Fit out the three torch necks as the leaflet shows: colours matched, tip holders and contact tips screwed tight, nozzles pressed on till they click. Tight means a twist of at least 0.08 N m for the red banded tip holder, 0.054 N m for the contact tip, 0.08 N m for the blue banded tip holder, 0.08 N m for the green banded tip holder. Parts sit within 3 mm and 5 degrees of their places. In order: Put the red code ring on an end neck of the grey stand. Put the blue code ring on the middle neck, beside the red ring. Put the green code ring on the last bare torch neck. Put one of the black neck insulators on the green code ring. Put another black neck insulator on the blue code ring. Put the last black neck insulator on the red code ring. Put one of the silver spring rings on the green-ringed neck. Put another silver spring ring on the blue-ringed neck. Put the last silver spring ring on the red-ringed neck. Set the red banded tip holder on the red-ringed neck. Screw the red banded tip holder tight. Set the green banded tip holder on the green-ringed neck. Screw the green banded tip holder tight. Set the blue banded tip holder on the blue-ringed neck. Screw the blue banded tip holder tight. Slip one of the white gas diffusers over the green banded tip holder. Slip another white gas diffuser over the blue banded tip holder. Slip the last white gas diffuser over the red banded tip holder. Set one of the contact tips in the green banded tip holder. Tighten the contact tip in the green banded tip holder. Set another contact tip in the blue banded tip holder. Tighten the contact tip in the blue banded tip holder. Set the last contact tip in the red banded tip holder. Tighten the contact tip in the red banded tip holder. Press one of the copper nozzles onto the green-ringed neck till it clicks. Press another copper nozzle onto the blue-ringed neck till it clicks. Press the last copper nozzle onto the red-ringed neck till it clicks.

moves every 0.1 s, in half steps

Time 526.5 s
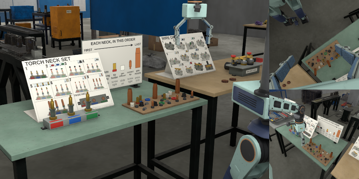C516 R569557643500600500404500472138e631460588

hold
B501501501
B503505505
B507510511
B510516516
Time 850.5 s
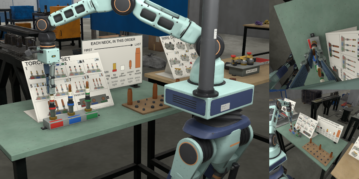C516 R412601609500600500436500577011e494507587

hold
hold
R501494498498500501515
hold
hold
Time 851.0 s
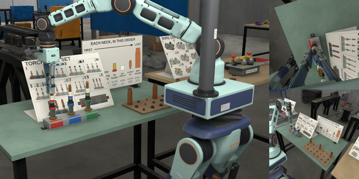C516 R412600609499600499436500577019e494507588

hold
R501504502
hold
R502492501500498500500
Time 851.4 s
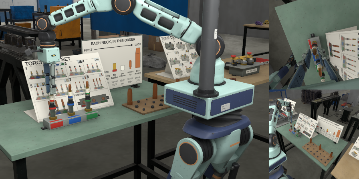C516 R412600609500600499436500577026e494507588

R503478503500496500500
R517466514500488500500
R536460531502478499500
R556464548500472500503
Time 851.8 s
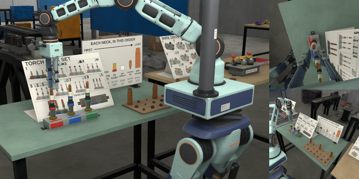C516 R416594612500600500429500571026e498501589

R573474562500466500500
R582486572500464500500
R582494572499464498500
R582500572499464498500
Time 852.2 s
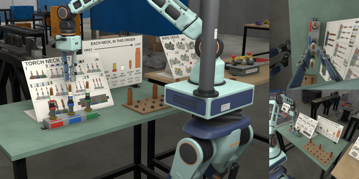C516 R433590626499600500413499550029e509488595

R584506573499462498500
R584508573501462498500
R581510570502464499500
R581514568500464500503
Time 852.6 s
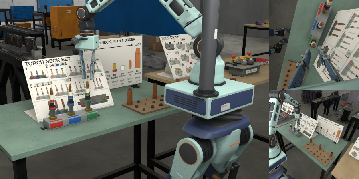C516 R451592642499600500403499524029e518481603

R584518571499462498500
R582520574499462498500
R581522570499464498500
R581524570502464499500
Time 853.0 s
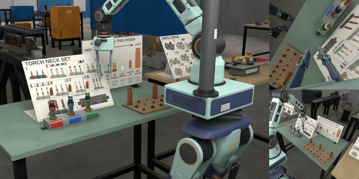C516 R469596657500600499400500496032e526478612

R581528570502464499500
R581532568499462498500
R580538566499462498503
R573544562500468500500
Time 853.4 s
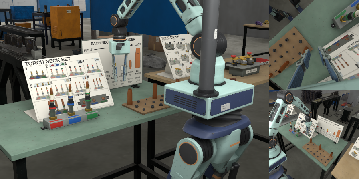C516 R486603672500600500405500468032e533479622

R563550552500478500500
R545544539502488499500
R523530520
R508516506
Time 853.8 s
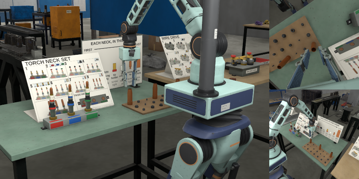C516 R496612680500600500409500458035e535482629

R501510502500500500500
R500504500
hold
hold
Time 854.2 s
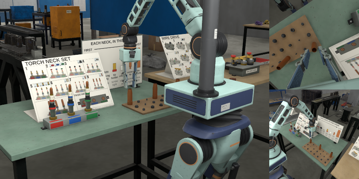C516 R496613680500600500409500458035e535483630

hold
R498510501
R498522501
R500538500
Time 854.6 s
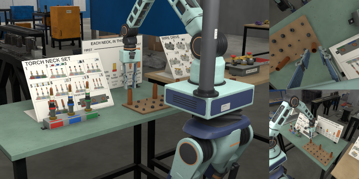C516 R496616680500600500409500458035e534484631

R500550500
R500554500
R498548501
R500534500
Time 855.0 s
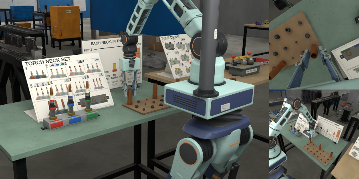C516 R496627680500600500409500458035e531490635

R500518500
R500508500
hold
hold
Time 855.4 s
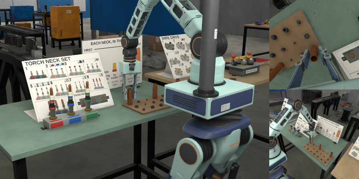C516 R496629680500600500409500458035e530492636

R500500500500500500479
hold
hold
hold
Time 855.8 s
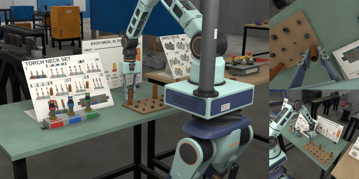C516 R496629680500600500409500458026e530492636

hold
hold
hold
hold
R500488500
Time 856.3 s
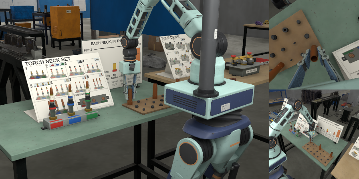C516 R496629680500600500409500458026e530492636

R497474497
R485456486
R469442472
R446430453
